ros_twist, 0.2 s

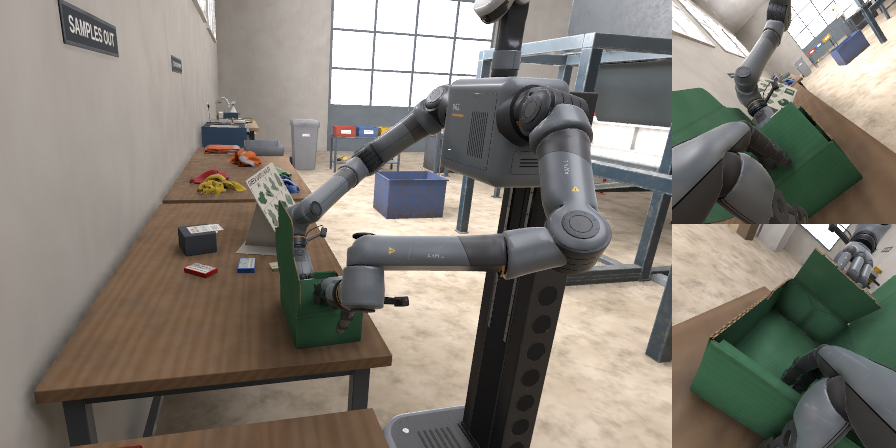R 521 -71 20, 0 -1 -100, 0 100 -1, 56, tips 16 10 124, 27 81 125, 6 83 125, -16 83 121. L 490 177 97, 7 -35 -93, -5 93 -36, 54, tips 18 -17 125, 27 -83 129, 6 -92 125, -17 -95 121. Base. Camera 696 970 563, -23 -93 -30, -97 23 4

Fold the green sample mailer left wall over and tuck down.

right_twist: {linear: {x: 0.000, y: 0.000, z: 0.000}, angular: {x: 0.00, y: 0.00, z: 0.00}}
right_gripper: {position: 0.056}
right_thumb: {thumb_x: 0.000, thumb_y: 0.000, thumb_z: 0.000}
right_index: {index_x: 0.000, index_y: 0.000, index_z: 0.000}
right_middle: {middle_x: 0.000, middle_y: 0.000, middle_z: 0.000}
right_ring: {ring_x: 0.000, ring_y: 0.000, ring_z: 0.000}
left_twist: {linear: {x: 0.027, y: -0.131, z: -0.011}, angular: {x: 0.00, y: 0.00, z: 0.00}}
left_gripper: {position: 0.043}
left_thumb: {thumb_x: 0.001, thumb_y: -0.022, thumb_z: -0.009}
left_index: {index_x: -0.005, index_y: 0.022, index_z: -0.004}
left_middle: {middle_x: 0.000, middle_y: 0.019, middle_z: 0.000}
left_ring: {ring_x: 0.006, ring_y: 0.022, ring_z: 0.000}
cmd_vel: {linear: {x: 0.000, y: 0.000}, angular: {z: 0.00}}
